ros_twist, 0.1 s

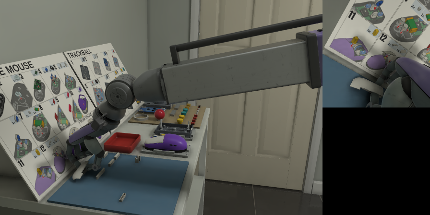R 827 250 11, -5 4 -100, 99 15 -4, 0, tips 18 33 104, 19 62 104, 7 32 70, -8 29 64, -17 31 57. Base. Camera 338 726 371, 48 -83 -29, -87 -50 1

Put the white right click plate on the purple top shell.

twist: {linear: {x: -0.003, y: 0.002, z: 0.016}, angular: {x: 0.00, y: 0.00, z: 0.00}}
gripper: {position: 0.000}
thumb: {thumb_x: 0.000, thumb_y: 0.000, thumb_z: 0.000}
index: {index_x: 0.000, index_y: 0.000, index_z: 0.000}
middle: {middle_x: 0.000, middle_y: 0.000, middle_z: 0.000}
ring: {ring_x: 0.000, ring_y: 0.000, ring_z: 0.000}
little: {little_x: 0.000, little_y: 0.000, little_z: 0.000}
cmd_vel: {linear: {x: 0.000, y: 0.000}, angular: {z: 0.00}}
